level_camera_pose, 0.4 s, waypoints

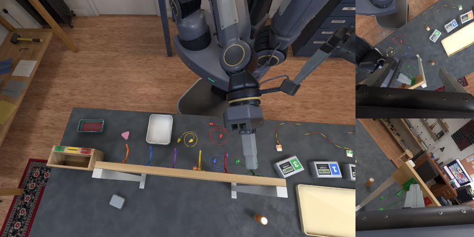R 132 383 45, 8 33 -94, -56 -76 -31, 0. L 233 249 126, 0 100 0, 74 0 -67, 110. Camera 1570, -6 93 36, 100 6 0
R533596261508533406444424469000 L558562282500600500574500433110

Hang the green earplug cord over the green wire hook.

R531603262508529405423441476000
